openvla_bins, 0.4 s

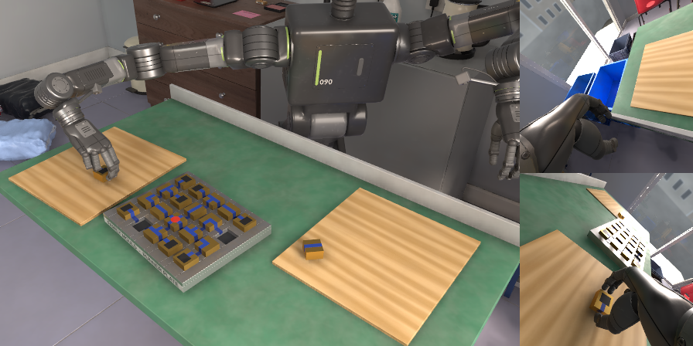R -396 -8 1199, 0 82 57, 81 33 -49, 44, tips 15 17 124, 24 77 126, 6 77 125, -10 41 66, -21 39 60. L 513 -14 1015, 0 83 56, -7 -56 82, 38, tips 15 -20 124, 24 -73 126, 6 -73 126, -10 -40 66, -22 -39 60. Base. Camera 704, 0 -82 -57

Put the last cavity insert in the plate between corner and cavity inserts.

128 128 128 128 128 128 84 128 134 128 128 121 128 128 123 128 128 128 128 128 128 128 128 128 128 128 128 128 100 128 128 128 128 128 128 128 128 128 128 128 128 128 128 128 128 128 128
